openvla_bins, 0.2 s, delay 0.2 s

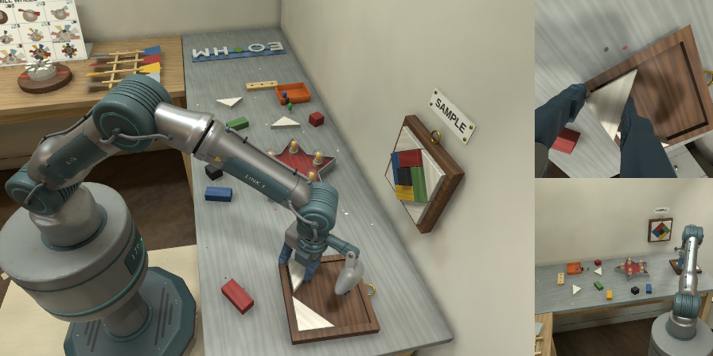R 97 232 839, 0 70 71, 80 43 -42, 57. Base. Camera 822, 0 -70 -72

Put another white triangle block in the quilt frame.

128 130 130 128 128 128 142 128 128 128
